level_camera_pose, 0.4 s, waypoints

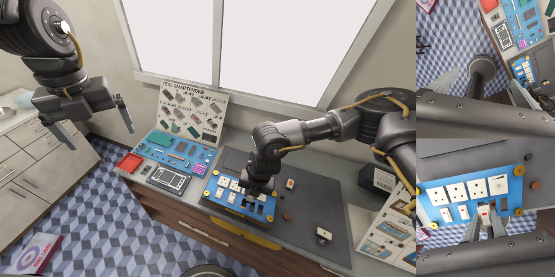R 162 602 279, 1 100 0, 94 -1 -34, 24. L -239 268 265, 0 100 0, 90 0 43, 110. Base. Camera 1535, 0 73 69, 100 0 0
R541651320501600500594499466024 L440567316500600500590500543110 B500500500

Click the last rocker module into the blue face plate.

R537659319500600500592500461016 L441567316500600500591500542110 B500500501
